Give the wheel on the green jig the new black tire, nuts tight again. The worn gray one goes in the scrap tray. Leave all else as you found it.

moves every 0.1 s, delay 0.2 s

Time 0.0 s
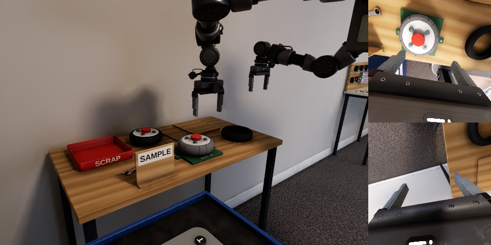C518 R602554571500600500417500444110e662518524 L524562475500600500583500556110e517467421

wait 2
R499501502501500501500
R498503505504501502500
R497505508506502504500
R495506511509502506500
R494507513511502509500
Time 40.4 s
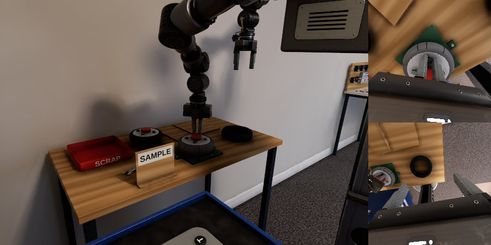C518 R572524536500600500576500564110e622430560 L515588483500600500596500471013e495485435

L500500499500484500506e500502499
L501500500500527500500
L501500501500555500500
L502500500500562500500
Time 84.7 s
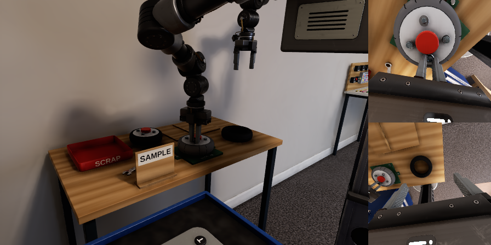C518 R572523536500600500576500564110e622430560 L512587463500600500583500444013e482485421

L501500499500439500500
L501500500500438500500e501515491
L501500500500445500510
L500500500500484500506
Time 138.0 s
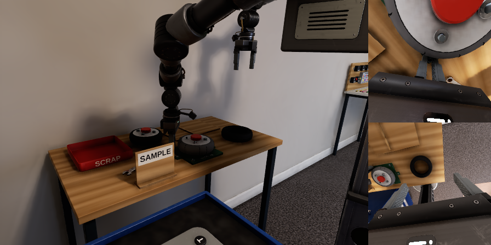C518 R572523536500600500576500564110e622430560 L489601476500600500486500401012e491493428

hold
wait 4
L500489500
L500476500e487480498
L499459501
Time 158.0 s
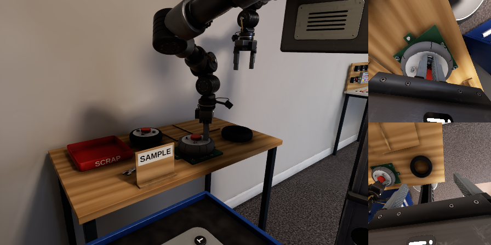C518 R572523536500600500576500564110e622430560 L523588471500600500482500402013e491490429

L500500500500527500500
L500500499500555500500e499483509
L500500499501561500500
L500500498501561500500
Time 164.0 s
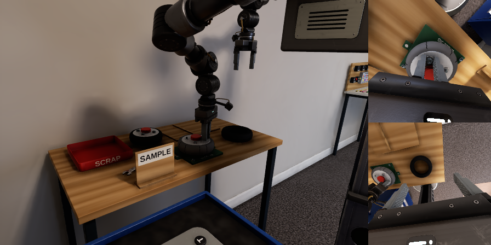C518 R572524536500600500576500564110e622430560 L523587471500600500444500417019e490486430

L500500501500439500500
L500500501500437500500
L500500501500442500500e501513493
L500500501500462500500
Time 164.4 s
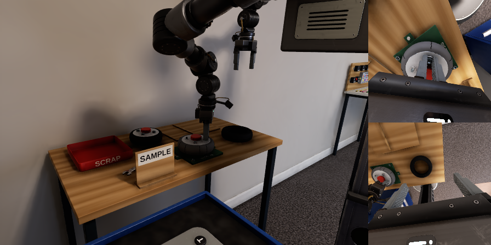C518 R572523536500600500576500564110e622430560 L523587471500600500492500400013e490490428

L500500501500483500500
hold
hold
L501500500500523500506
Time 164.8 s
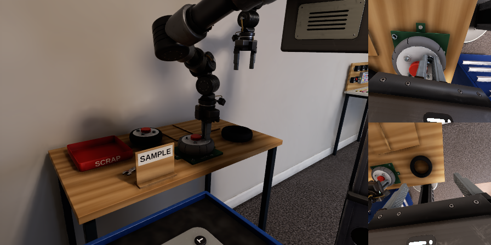C518 R572523536500600500576500564110e622430560 L523587471500600500545500411013e491494426

L501500499500546500500
L501500499500561500500
L500499499500561500500
L500499498500561500500e499481509
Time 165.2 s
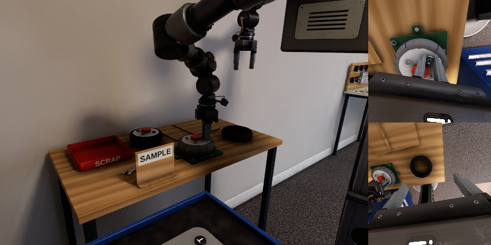C518 R572523536500600500576500564110e622430560 L523587471500600500519500402019e491492428

L499499498500554500491
L499500499500516500500
L500500500500473499500
L500500501500445499500
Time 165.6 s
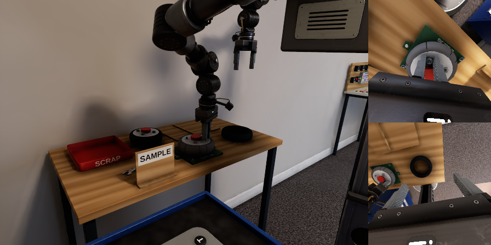C518 R572523536500600500576500564110e622430560 L523587471500600500450500413019e491486431

L500500501500439500500
L500500501500438500500e502516493
L500500501500445500506
L500500500500484500500
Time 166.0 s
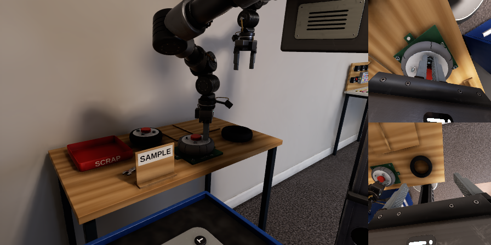C518 R572523536500600500576500564110e622430560 L523587471501600500491500400013e490490428

L500500500500527500500
L500500499500555500500
L500500499500561500500e499482510
L501500498500562500500
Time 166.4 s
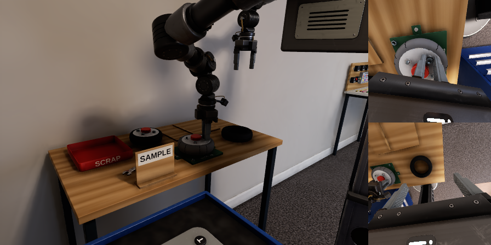C518 R572523536500600500576500564110e622430560 L523587471500600500519500402019e490492427

L500499499501554500491
L500499499501516500500
L500500500500474500500
L500500501500445500500
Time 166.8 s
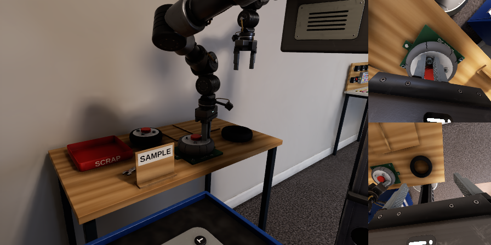C518 R572523536500600500576500564110e622430560 L523587471500600500444500417019e490486431

L500500501500438500500e502515493
L500500501500438500500
L500500501500446500506
L500500500500484500500
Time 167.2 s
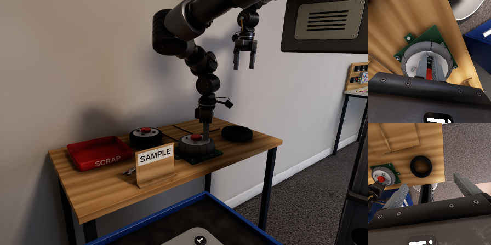C518 R572523536500600500576500564110e622430560 L523587471500600500492500400013e490490428

L500500500500527500500
L500500499500555500500
L501500499500561500500e499482510
L500500498500561500500
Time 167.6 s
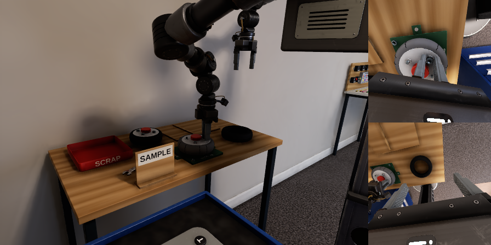C518 R572523536500600500576500564110e622430560 L523587471500600500528500404019e491492427

L499499499500554500491
L500499499500516500500
L501500500500473500500
L501500501500445500500
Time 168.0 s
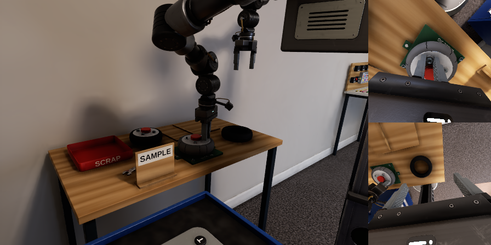C518 R572523536500600500576500564110e622430560 L523587471500600500444500417018e490486431

L500500501500438500500
L500500501500438500500e501515492
L500500501500446500506
L500500500500484500500
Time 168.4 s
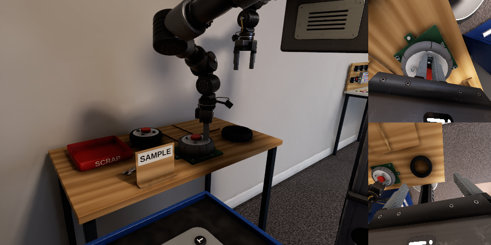C518 R572523536500600500576500564110e622430560 L523587471500600500492500400013e490491428

L501500500500527500500
L500500499500555500500
L500500499500561500500e498482508
L499500498500562500500
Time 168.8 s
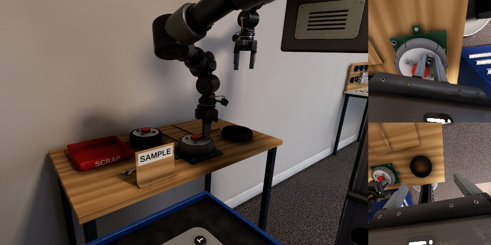C518 R572523536500600500576500564110e622430560 L523587471500600500519500402019e491492427

L500499499500555500491
L500499499500516499500
L501500500500473499500
L500500501500445500500e500514492
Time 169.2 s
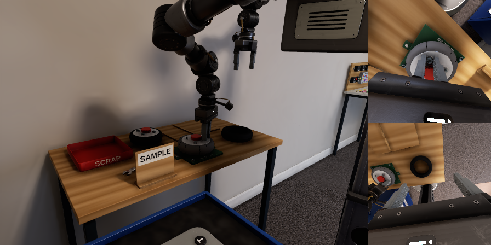C518 R572523536500600500576500564110e622430560 L523587471500600500443500418015e490486431

L501500501500438500500
L500500501500438500500
L500500501500442500500
L500500501500461500500
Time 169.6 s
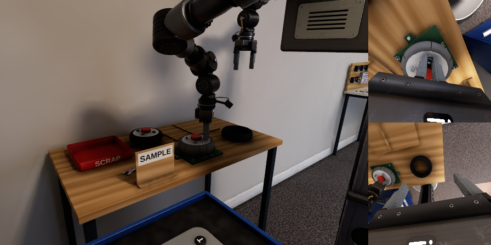C518 R572523536500600500576500564110e622429560 L523587471500600500492500400013e490490428

L500500500500483500500
hold
hold
hold
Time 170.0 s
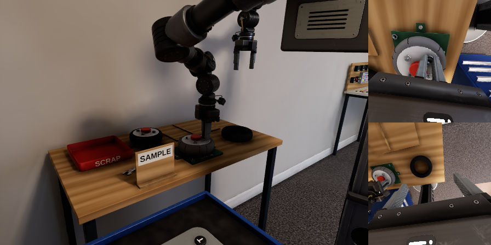C518 R572523536500600500576500564110e622429560 L523587471500600500545500411013e491495426

L501500500500523500506e499491505
L501500499500546500500
L501500499500561500500
L500499499500561500500
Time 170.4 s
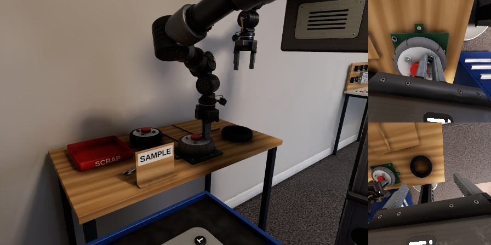C518 R572523536500600500576500564110e622430560 L523587471500600500530500404015e491494426

L499499499500562500500
L499499498500554500491
L500500499500516500500
L501500500500473500500e500506497
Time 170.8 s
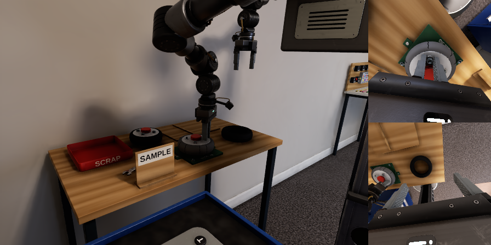C518 R572523536500600500576500564110e622430560 L523587471500600500450500413019e490488430

L500500501500445500500
L500500501500439500500
L500500501500437500500
L500500501500445500506
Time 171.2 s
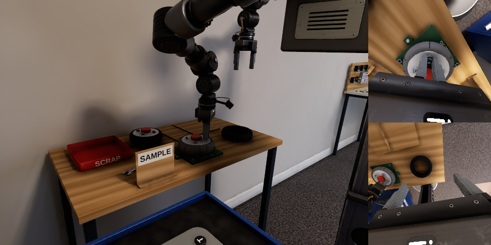C518 R572523536500600500576500564110e622430560 L523587471500600500481500402013e490488429

L500500500500483500500e500502499
L500500499500527500500
L500500499500555500500
L500500499500562500500
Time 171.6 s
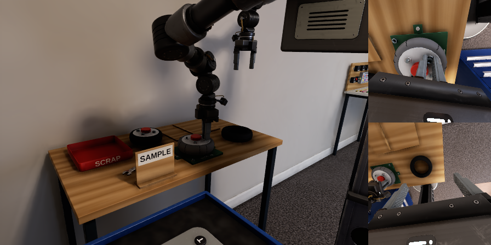C518 R572523536500600500576500564110e622430560 L523587471500600500528500404019e491494427

L500500499500561500500
L500500498500554500491
L500499499500517500500e500493503
L501499500500474500500
